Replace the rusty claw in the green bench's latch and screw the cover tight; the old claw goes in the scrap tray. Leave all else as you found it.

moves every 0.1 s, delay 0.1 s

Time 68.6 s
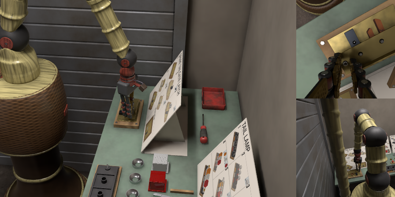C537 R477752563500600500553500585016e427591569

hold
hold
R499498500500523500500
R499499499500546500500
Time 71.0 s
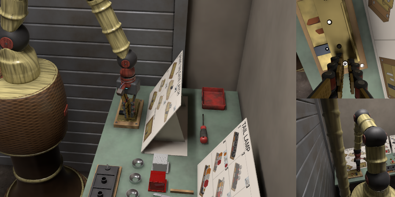C537 R477753563500600500597500478008e427592569

R498498500500443500500
R498498500500443500508
R498498500499443500500
R498498500499447500500
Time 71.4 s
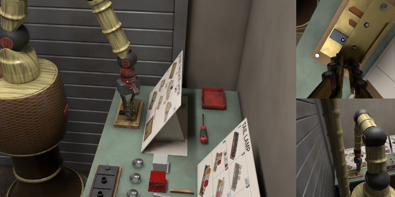C537 R477753563500600500582500557008e427591569

R498497500500466500500
R498496500500491500500
R499497499500521500500
R500498499500545500500
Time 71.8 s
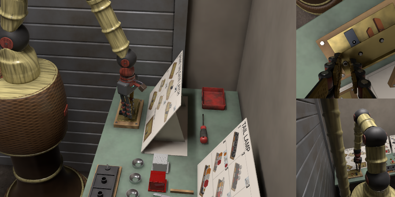C537 R477752563500600499557500582016e426591569

R500499499501555500500
R500499499501557500500
R499499499500557500500
R499499499500557500500
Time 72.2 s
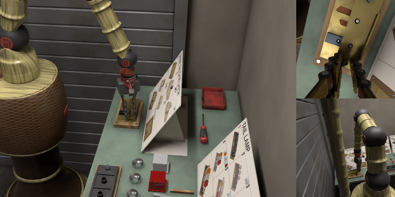C537 R477752563500600500600500506016e427591569

R499499499500557499500
R499500499500557499500
R499500499500557500500
R499499499500557500491
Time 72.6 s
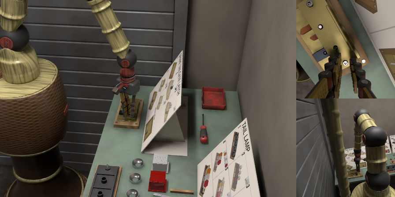C537 R477753563500600500578499438016e427591569

R499498499500557500500
R498498500500553500500
R498499500500534499500
R499499500500509499500
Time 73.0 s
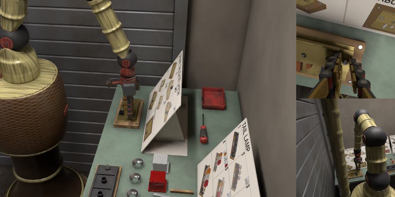C537 R477753563500600499509499400009e427592569

R499499499500479500500
R499498499500456501500
R499498500500445501500
R499498500500443500500
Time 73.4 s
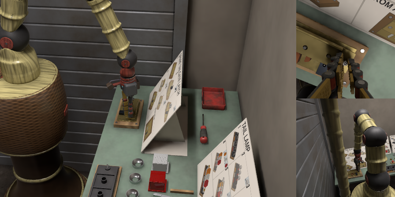C537 R477753563500600499548499412008e427592569

R499498500500442500500
R499498500500443500500
R498498500500443501500
R498498500500443500500
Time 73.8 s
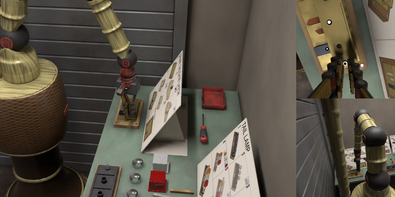C537 R477753563500600500597500477008e427591569

R498498500500443500500
R498498500500443500508
R498498500499443500500
R498498500499447500500
